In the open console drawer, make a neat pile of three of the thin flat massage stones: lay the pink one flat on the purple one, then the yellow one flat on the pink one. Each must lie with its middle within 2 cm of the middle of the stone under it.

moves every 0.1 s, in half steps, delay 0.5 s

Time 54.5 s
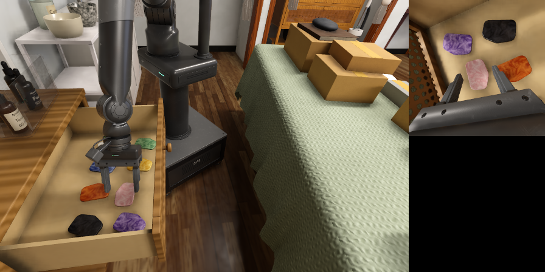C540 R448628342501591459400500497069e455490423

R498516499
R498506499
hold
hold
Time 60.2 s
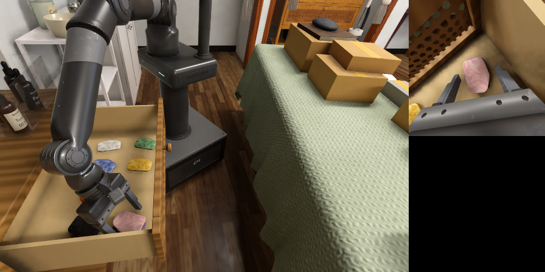C540 R458632320540591488470500405080e440523412

R494486595500490500500
R493494602502488501500
R492498603502488501500
R493500602502486501500
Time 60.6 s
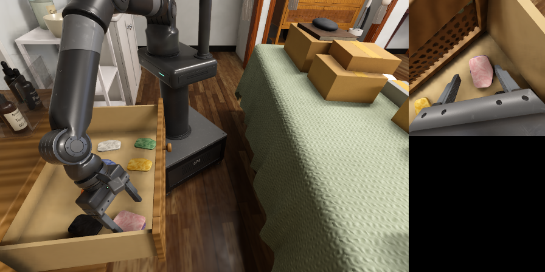C540 R458626327540591488471500404080e438512415

R493502596502486501500
R496506586502486501500
R494510575502488501500
R496510560500488500500
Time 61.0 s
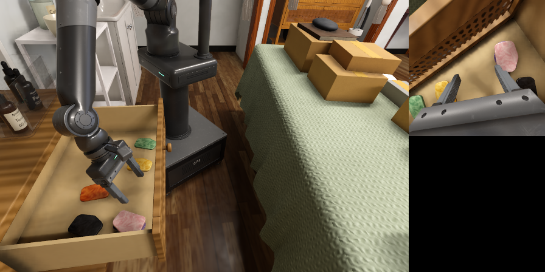C540 R457624348540591491479500402080e432497422

R497512546500488500500
R498512529502490501500
R499510514
R499506504500498500500
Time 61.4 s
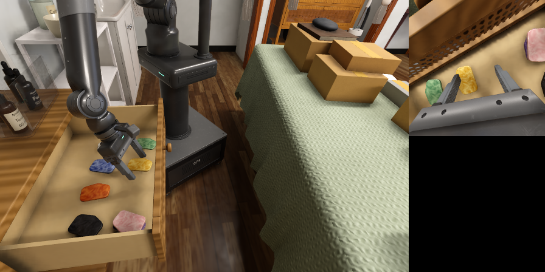C540 R456625366540592495488500401080e427490428

R499502502
hold
hold
R497514500
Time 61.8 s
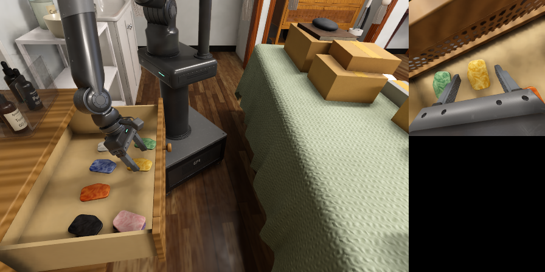C540 R455627373540592498494500400080e426489429

R494526501
R494530501502500501500
R498520499
R500512500
hold
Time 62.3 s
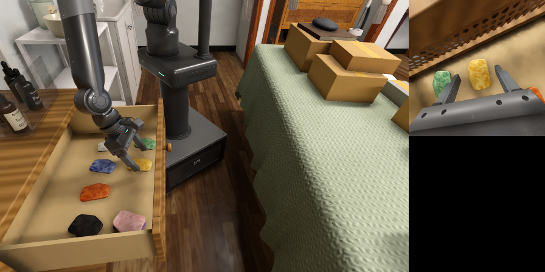C540 R455629373540592498495500400080e425490429

R500500500
hold
R500500500500500500460
R500500500500500500460
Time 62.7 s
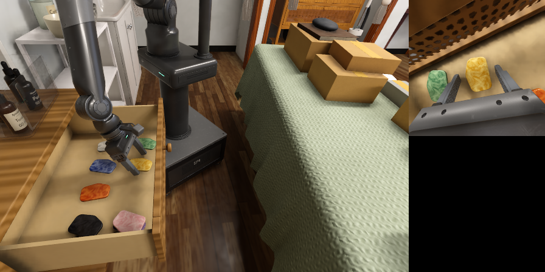C540 R454633373539592498495500400080e424494427

R500500500500500500460
hold
R500500500500500500460
R500500500498500499460
R500500500498500499460
R500500500500500500490
R503498500500500500490
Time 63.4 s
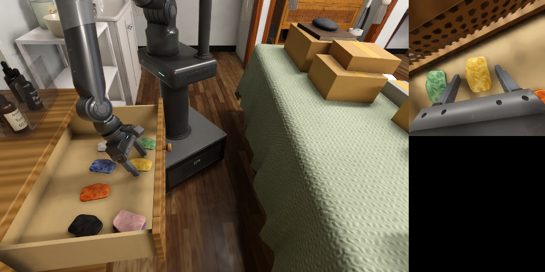C540 R454634373539592499495501400068e424494427

R501484498500500500490
R499468494
R503456474500502500500
R505456448500504500500
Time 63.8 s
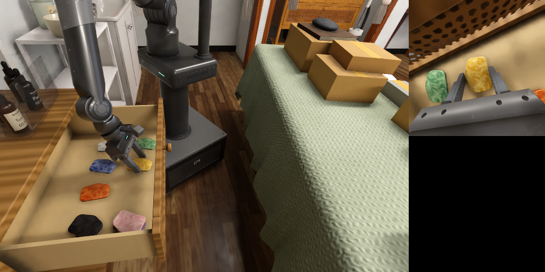C540 R454633373540592498495500400054e424494427

R508464422500508500500
R509476408500510500500
R511488399500512500500
R511494396500512500500
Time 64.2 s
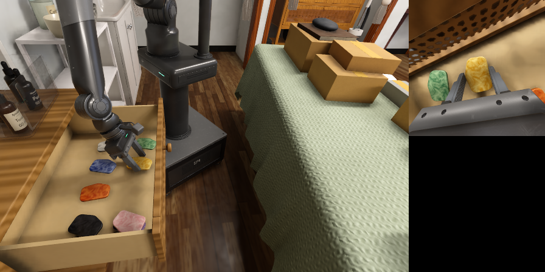C540 R454629372540592498495500400054e426491428

R511500399498512499500
R510502401497512500500
R507506411497514500500
R508510422500514500500
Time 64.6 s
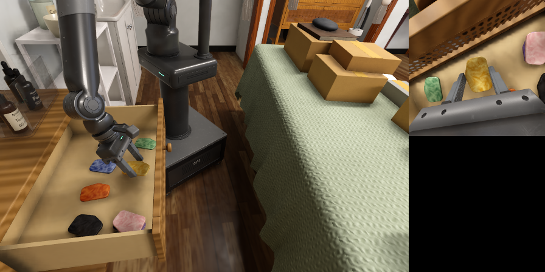C540 R456623355539592496489501401054e432495424

R506512438500512500500
R506512454500512500500
R502510471498510499500
R501510486
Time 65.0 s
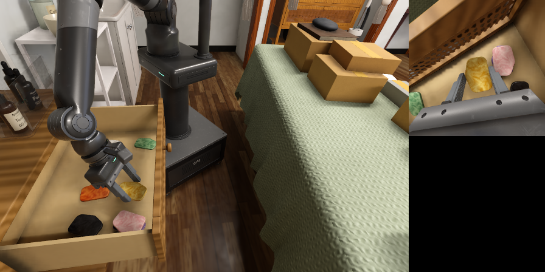C540 R458623334539592493480500402054e438508417

R499506494
hold
hold
hold
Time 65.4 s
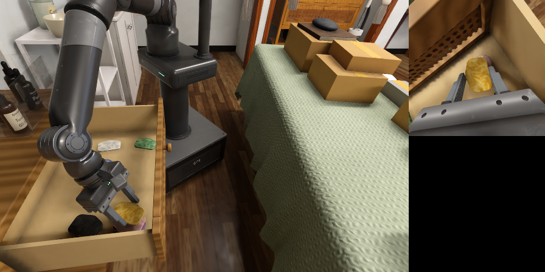C540 R459626322538592489471501404054e442518413

R497506500499500502500
R496514499
R497516500
R498510499500500500526
